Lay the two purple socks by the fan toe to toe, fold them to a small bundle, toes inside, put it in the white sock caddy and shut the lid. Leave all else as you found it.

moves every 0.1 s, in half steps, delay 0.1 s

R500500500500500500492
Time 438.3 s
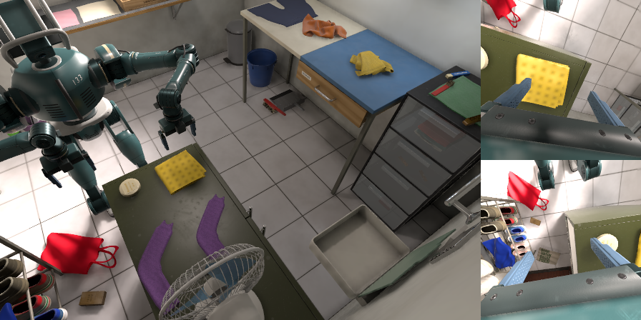C553 R357707390500600500580500560110e287661367 L443709433500600500580500560110e449663508

R486500491500508500500 L496500512
R468498479501520498485 L490500531
R444496464501534498500 L484500557
R429496455501544498483 L479500576
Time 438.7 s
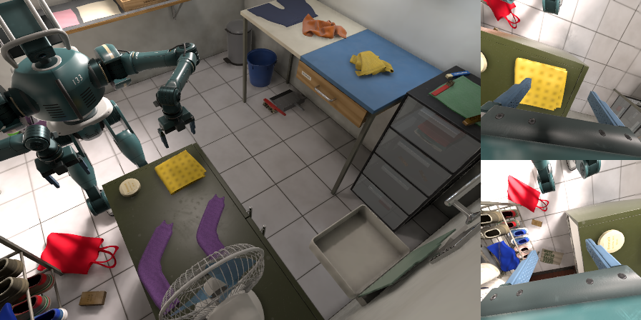C553 R353706387500600500586500552090e283662367 L442709438500600500580500560110e449663510

R420496450501552498500 L475500588
R418496449503552497483 L473500589
R417496447503552497500 L475500581
R415498446501554498483 L481500564
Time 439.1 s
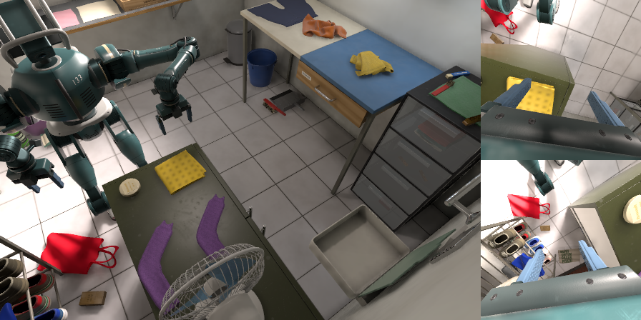C553 R336706377503600501598497517064e264664368 L437709456500600500580500560110e448666527

R418498446503554500500e416510530 L488500540
R418496446503552500483e421510534
R500500500500500500500 L500500500500500500500
R497502500 L498498496
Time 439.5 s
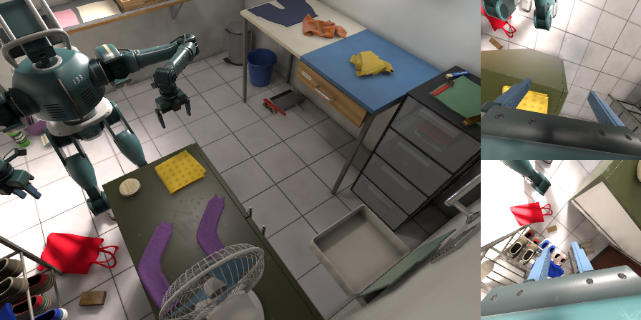C553 R326705370503600501600497494038e250666372 L435709463500600500580501560110e446668536

hold
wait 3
B500501501
B501503502
B502506503
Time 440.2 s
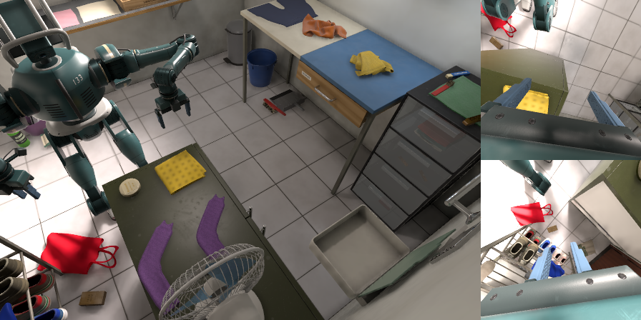C553 R326705370503600501600497493038e251666372 L435709463500600500580500560110e446668536

B503509505
B504512506
B505514507
B506517509
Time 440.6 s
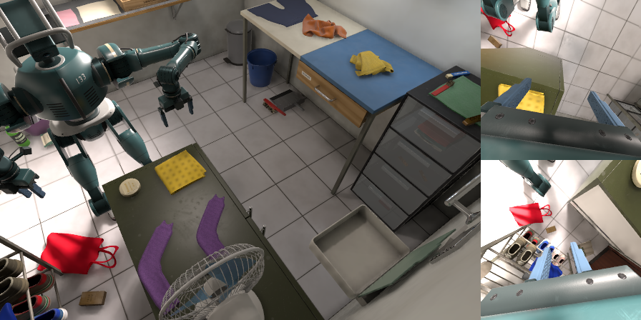C553 R330706371503600501600497495038e255666372 L439709465500600500579500561110e449668538

B507520511
B508523512
B508525512
B509527513
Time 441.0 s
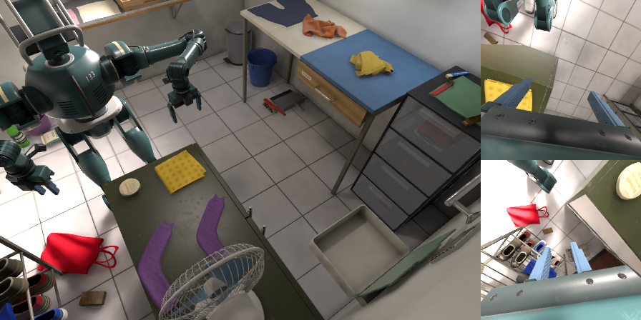C553 R344706375503600502600497498038e271666374 L449709472500600500577500563110e457668547

B510529515
B510531516
B511533517
B511535518
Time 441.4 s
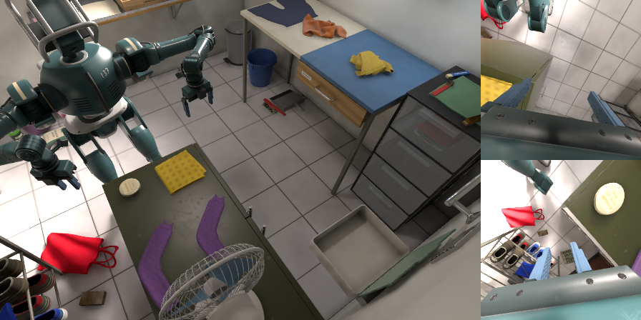C553 R361706380503600502600497503038e289666376 L462709482500600500575500567110e467668557

B512536519
B512537519
B513539520
R500500500 B513540520
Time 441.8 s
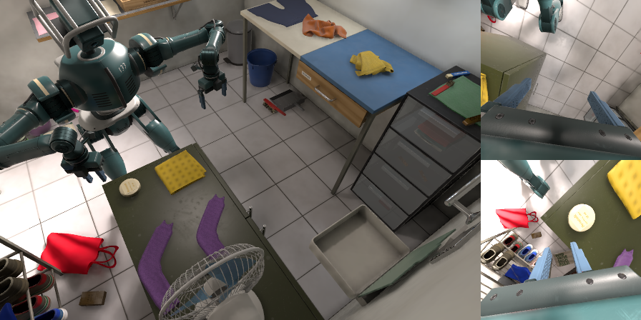C553 R380706387503600502600497507038e305666379 L475709494500600500571500570110e476668568

B514541521
B513541521
B513541521
B513541521
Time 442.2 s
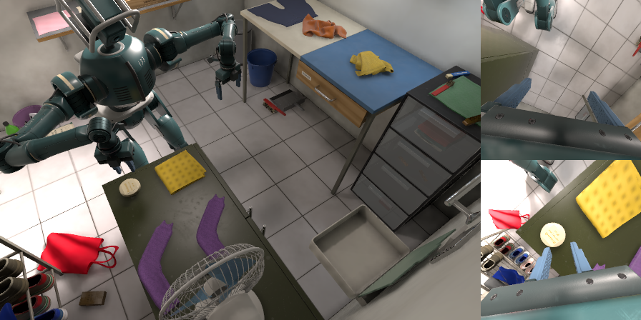C553 R403706397503600502599497513038e328666384 L492709509500600500567501574110e488668583

B514541521
B514540520
B513540520
B513540520
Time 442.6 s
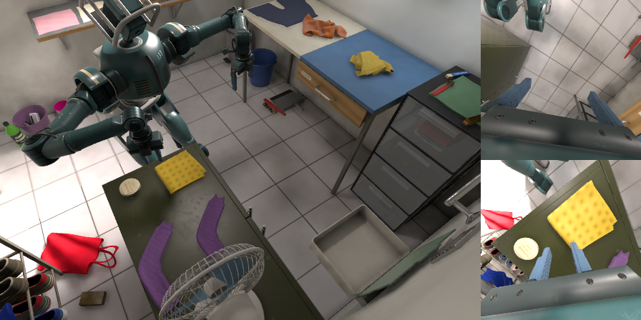C553 R425706408503600502598497520038e352666391 L507709526500600500562500578110e499668599

B512539520
B512538520
B512536519
B512535518
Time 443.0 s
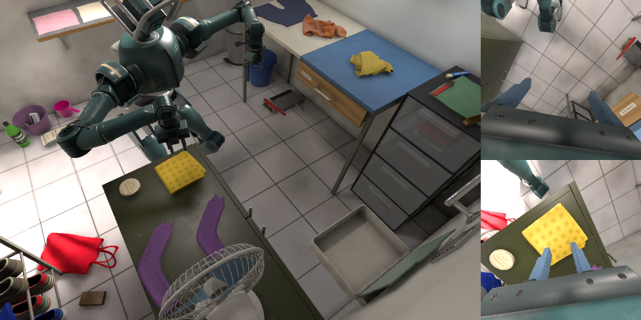C553 R448706422502600502597497526038e379666401 L522709545500600499557501582110e510668619

B511532516
B510531516
B510529515
B509527514
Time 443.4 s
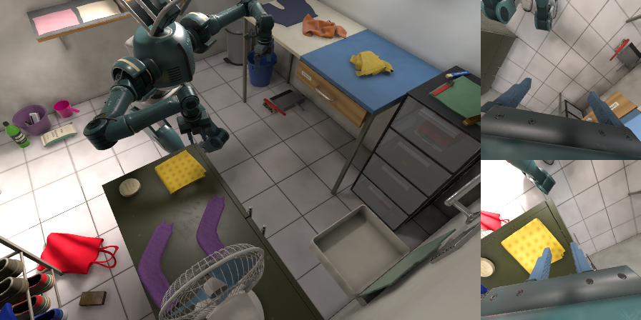C553 R463706432502600502595497530038e392666406 L532709557500600500553500585110e516668629

B508525512
B508523512
B507520510
B506517509
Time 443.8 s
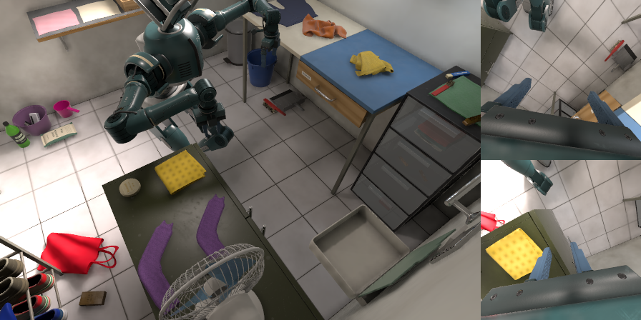C553 R477705442502600503594497534038e409666414 L540709570500600499550501587110e522668642

B505514507
B504511506
B503509504
B502506503
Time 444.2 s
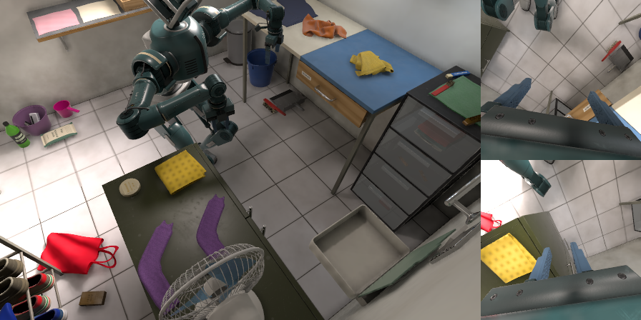C553 R483706447502600503593497536038e414666417 L544709576500600499548501588110e524668647

hold
B502501499
B507502493
B515505486
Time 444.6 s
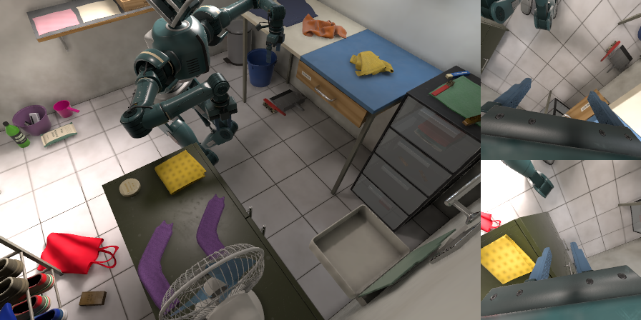C553 R485705448502600503593497536038e416666418 L546709577500600500548500588110e526668648

B523508479
B530511474
B536513468
B542514462
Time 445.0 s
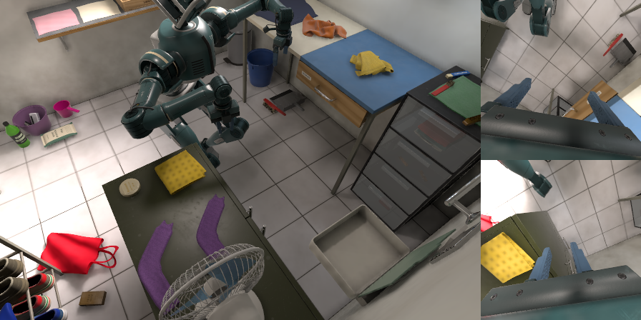C553 R488705443503600502595497531038e418666417 L556709569500600500552500585110e539668641

B548515456
B553517452
B559519447
B562519444
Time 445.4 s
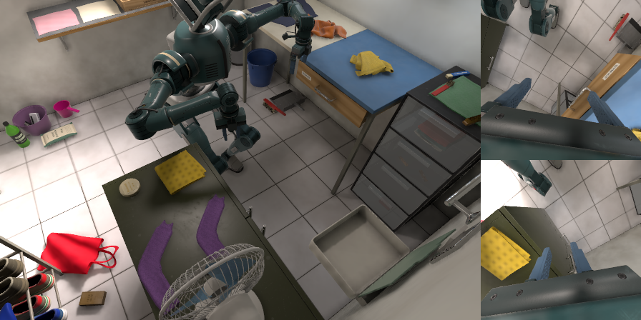C553 R494705433503600502598497519038e421666416 L577709550500600500563500578110e569668623

B566520440
B567520440
B570521437
B570521437
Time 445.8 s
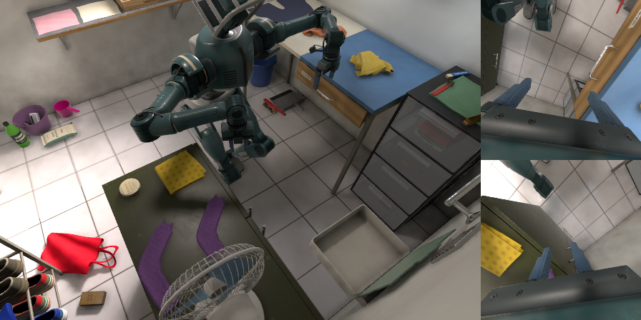C553 R501705417503600502600497502038e426666413 L603709518500600500575500566110e608668591

B571522436
B570522437
B570521437
B568520438
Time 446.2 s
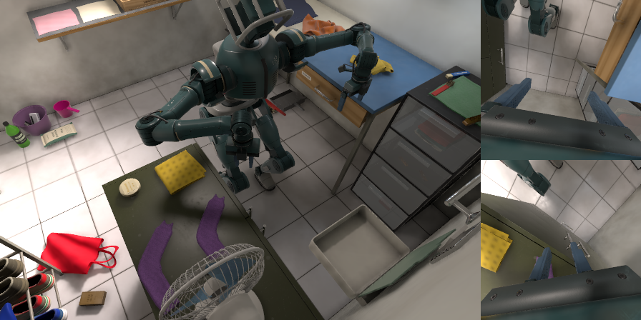C553 R505705399503600501599497483038e431666409 L624709479500600500586501551110e642668551

B565520441
B561519445
B557518449
B551516454
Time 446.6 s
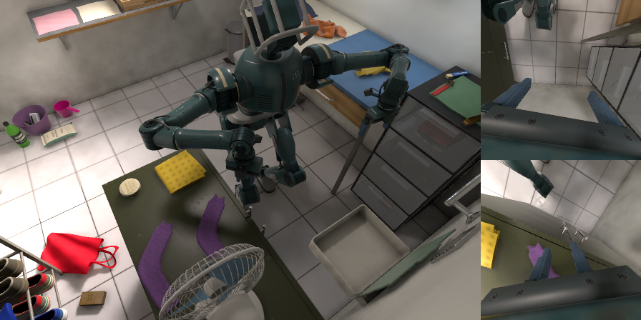C553 R506706379503600500594497465038e435666403 L637709436499600500594501534110e671668498

B546515458
B541514463
B534512470
B527509476
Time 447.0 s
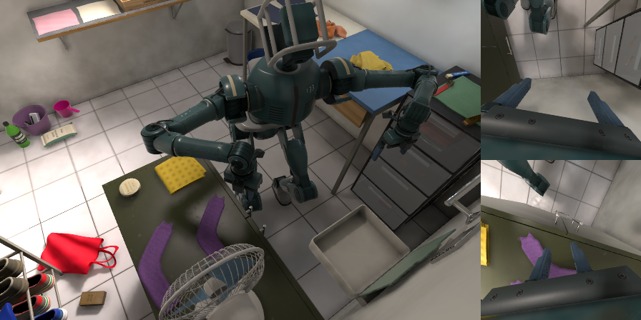C553 R505706369503600500589497455038e436666400 L641709410500600500597500523110e680668473

B520507481
B512504488
B505502495
hold
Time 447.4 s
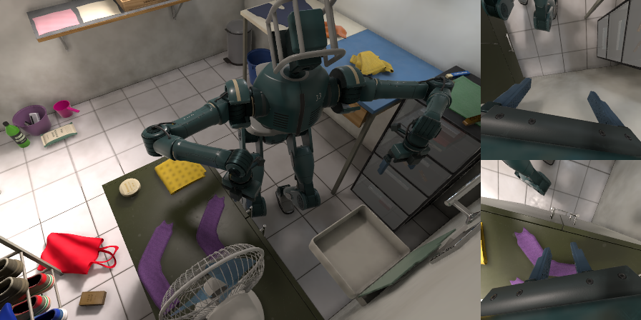C553 R503706363503600500586497450038e437666398 L642709397500600500598500518110e685668457

hold
hold
hold
R476506498500512500492
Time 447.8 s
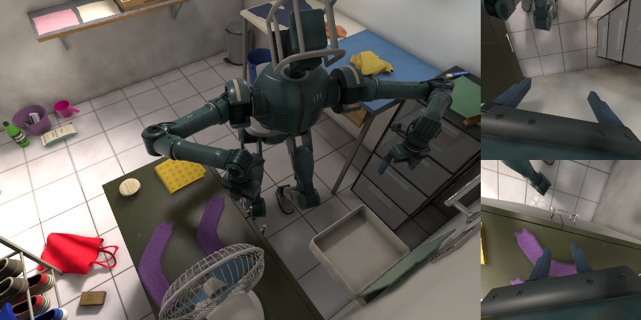C553 R503706363503600500586497450038e437666398 L642709397500600500598500518110e685668457

R448514494501524498500
R421522492501536498500
R405524490501542498500
R395526489503548500500
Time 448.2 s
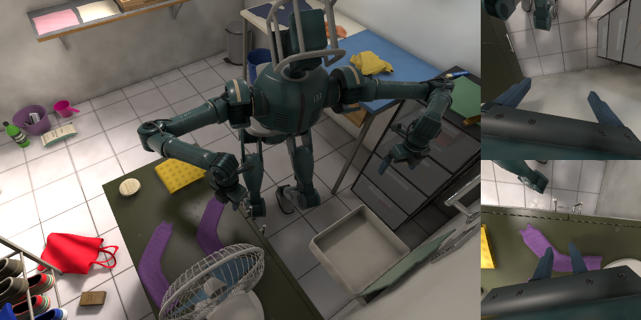C553 R491709362504600500575497434030e431669405 L642709397500600500598500518110e685668457

R388528488503550500500
R388530488503552500500
R388530488501552498500
R388530488501552498500
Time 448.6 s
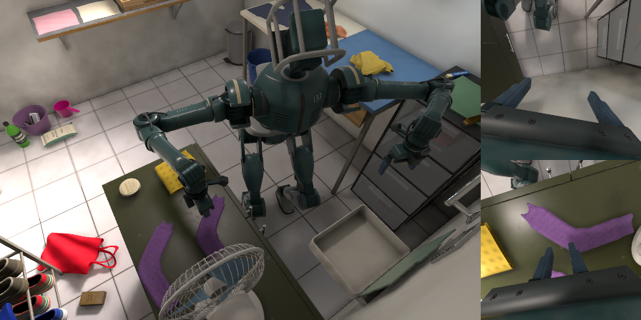C553 R465716359505600500541498409030e422673422 L642709397499600500598501518110e685668457

R390528490503550500500
R391528488503548500500
R398526489503546500500
R414522492502540501500
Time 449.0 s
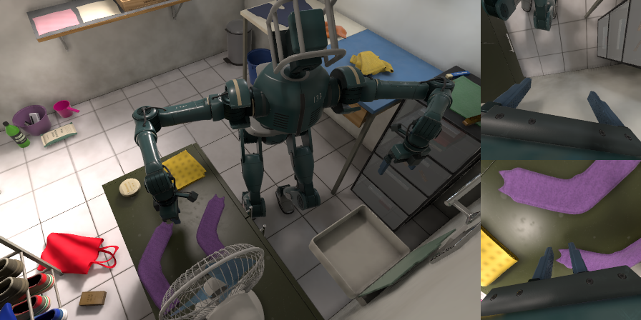C553 R442722357506600500507500400030e420675430 L642709397500600500598500518110e685668457

R435516494500530500500
R464510496500516500500
hold
hold
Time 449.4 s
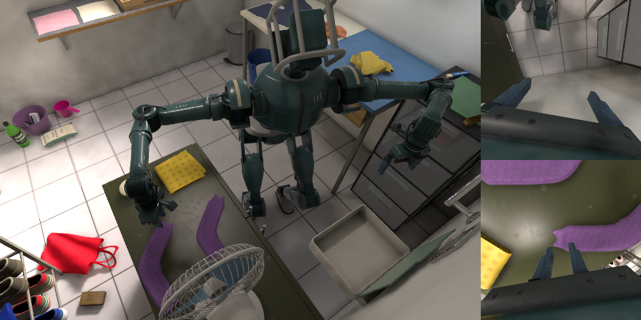C553 R433724357506600500493500400030e420675431 L642709397500600500598500518110e685668457

R501498498
hold
R500504500
R504524501
R506546502
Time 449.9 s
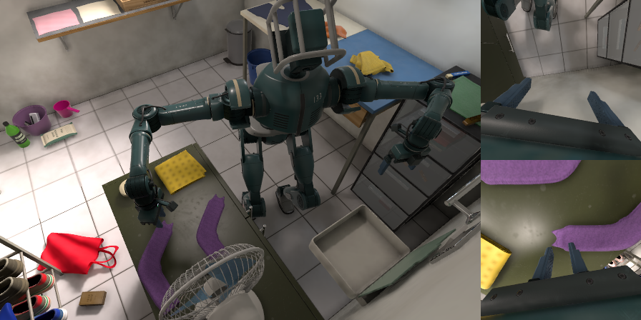C553 R433724356506600500493500400030e420675431 L642709397500600500598500518110e685668457

R506558502
R504556501
R504536501
R502516501
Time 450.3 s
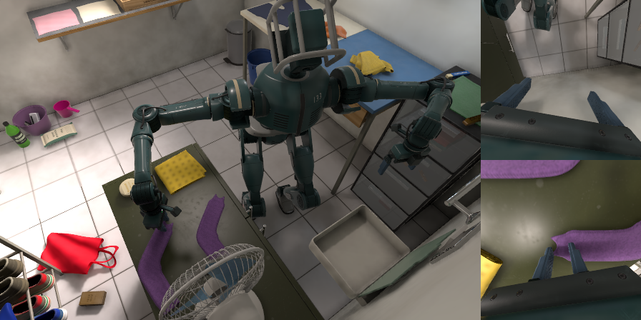C553 R434735357506600500493500400030e420675431 L642709397500600500598500518110e685668457

hold
R502510501501500498490
R502510501501500498490
R499508502500500500490
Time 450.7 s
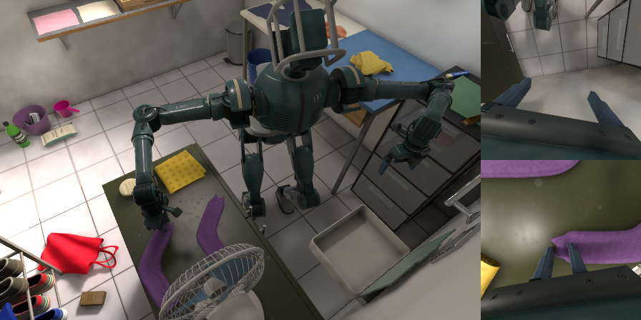C553 R434735357506600499493499400020e420675431 L642709397500600500598501518110e685668457

R499508502500500500490
R499506502501500498491
R499506502503500500495
R499506502503500500495
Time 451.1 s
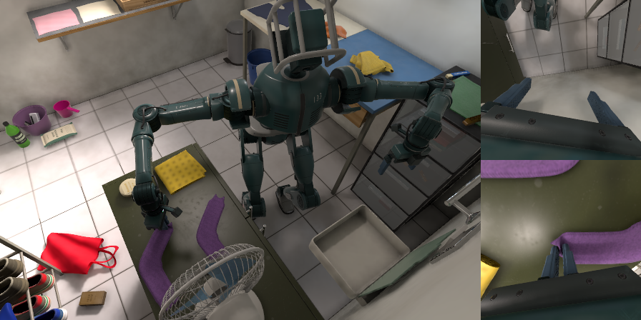C553 R434735357506600499493499400003e420675431 L642709397500600500598501518110e685668457

hold
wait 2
R500494497500500500500
R499480492497500500500
R498460483493500499500
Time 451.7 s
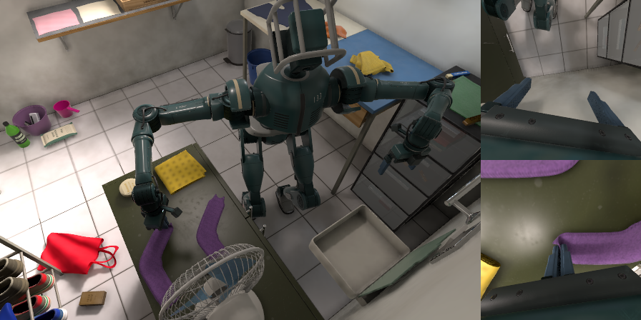C553 R434735357506600499493500400003e420675431 L642709397500600500598500518110e685668457

R498446480492500501500
R498430470489500501500
R498416462489500501500
R498400452486500501500
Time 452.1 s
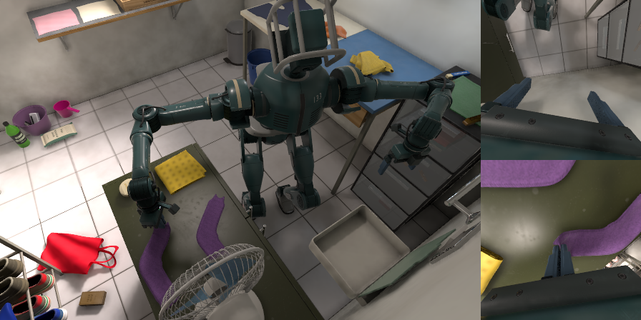C553 R434724352505600493492493400003e420675430 L642709397500600500598500518110e685668457

R502390444483500502500
R503388440480500502500
R502384434480502502500
R503388433480502502500
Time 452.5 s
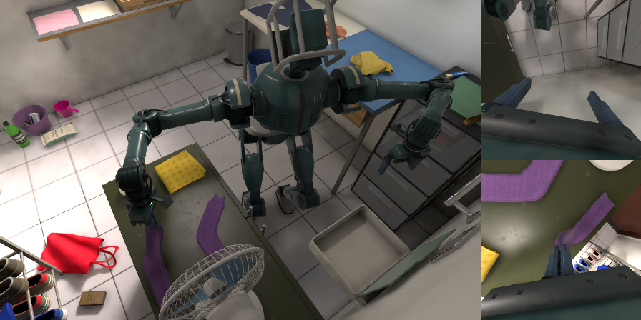C553 R434699339504598480492480402003e424672418 L642709397500600500598500518110e685668457

R509390429480500502500e535460435
R522396432481500505500
R536402437481500505500
R552416442483500502500
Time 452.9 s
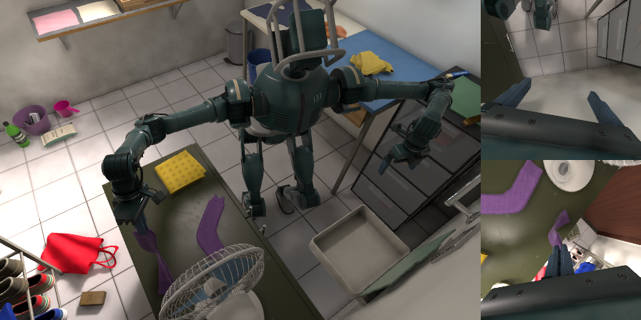C553 R436678326503595468492468405003e430665408 L642709397500600500598500518110e685668457

R563430448484500500500
R579446456486502501500
R593458462486502501500
R601476471489500501500
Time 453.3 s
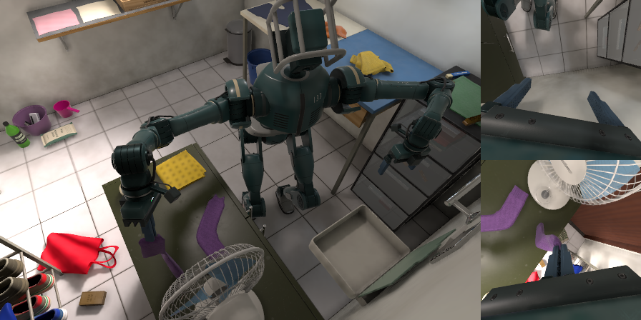C553 R449663315502591458492458409003e439658398 L642709397500600500598500518110e685668457

R599492480492498501500
R587500486
R569504492496500499500
R552520509498500499500
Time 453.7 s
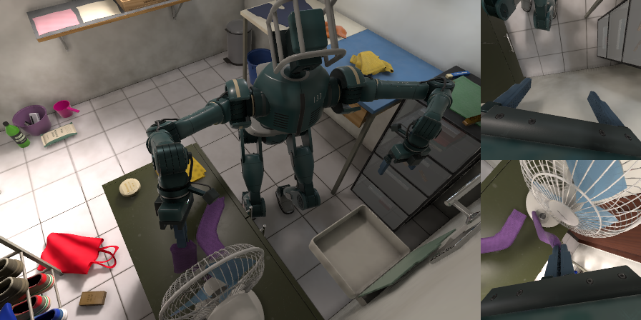C553 R469660310502588452493453412003e445656392 L642709397500600500598500518110e685668457

R540536530
R522542549506500499500
R508542563511498499500
R497540573515498497500
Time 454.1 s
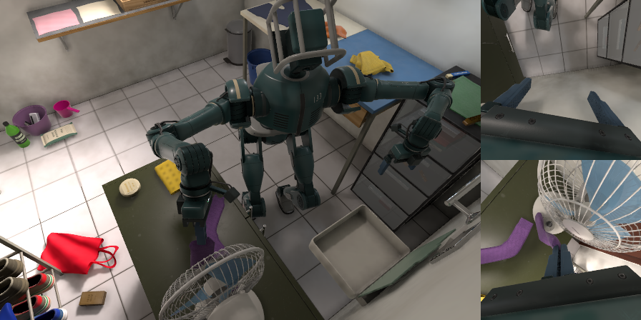C553 R478666316502588453493453412003e443660393 L642709397500600500598500518110e685668457

R495542576518500497500
R497548580518500497500
R496556584521498496500
R494560586521498496500e462518549
